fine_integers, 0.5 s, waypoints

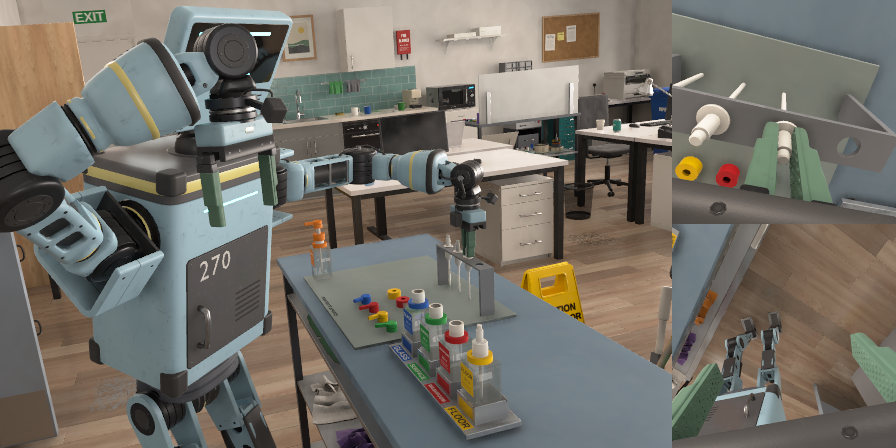R 361 -269 1335, 0 0 -100, 0 -100 0, 110. L 408 587 1003, -1 -1 -100, 71 -71 0, 11. Base. Camera 886 -922 1515, -49 84 -25, 87 48 -9
36107,-26868,133463,-31412,36,-33,11000,40758,58663,100282,29009,11998,-153,1134,0,0,0

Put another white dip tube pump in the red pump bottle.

36104,-26878,133470,-31412,35,-37,11000,40967,58057,111146,29065,12030,-54,34,-1,-3,-1
